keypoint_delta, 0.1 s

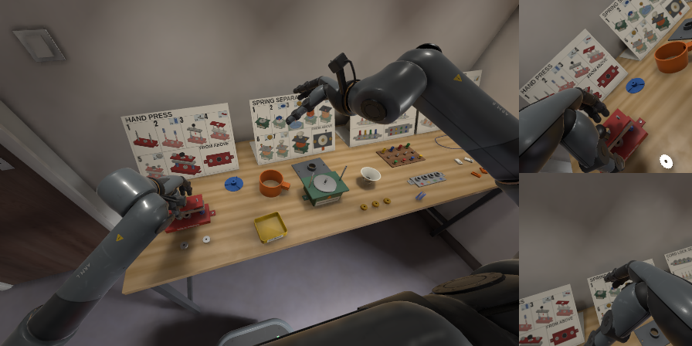R 94 239 462, -70 64 31, 31 -12 94, 96, tips 17 -13 122, 29 106 123, 6 107 125, -18 107 121. L -231 478 324, 2 100 0, 3 0 -100, 66, tips 17 -4 124, 27 -86 125, 6 -87 124, -13 -40 66. Base. Head -14 47. Camera 656, 0 73 68, 100 0 0

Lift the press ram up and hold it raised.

R500500500 L468500533512500506484500494t500499500i500500499m500500501r500500501 B500500500 E501500
